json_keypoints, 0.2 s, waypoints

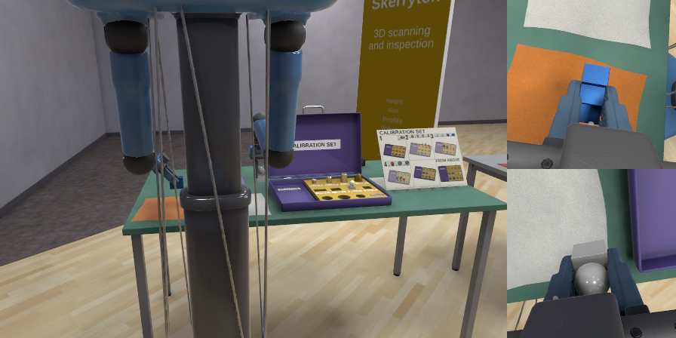R 451 -199 138, 0 0 -100, 0 -100 0, 34. L 451 160 131, 0 -64 -77, -100 0 0, 24. Base. Camera -977 5 594, 95 -11 -29, -12 -99 -1
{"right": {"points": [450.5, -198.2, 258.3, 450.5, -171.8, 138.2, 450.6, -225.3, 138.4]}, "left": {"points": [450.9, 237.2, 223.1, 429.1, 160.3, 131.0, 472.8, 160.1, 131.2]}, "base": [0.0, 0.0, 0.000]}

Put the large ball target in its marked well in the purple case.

{"right": {"points": [450.5, -199.4, 258.5, 450.5, -177.9, 138.5, 450.5, -221.4, 138.5]}, "left": {"points": [450.8, 236.2, 223.7, 440.9, 159.2, 131.6, 460.9, 159.1, 131.7]}, "base": [4.8, -58.0, 0.000]}
